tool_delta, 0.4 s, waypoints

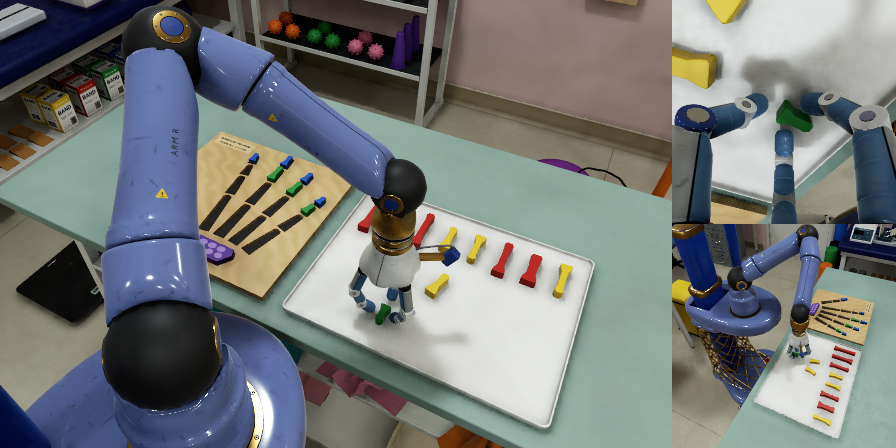R 77 716 532, 0 100 0, -48 0 -88, 32, tips 0 -24 147, 21 12 147, -21 12 147. Base. Camera 741, 0 71 71, 100 1 0

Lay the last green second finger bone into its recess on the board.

R500500502500500500494t500506500i496498500m504497500 B500500500
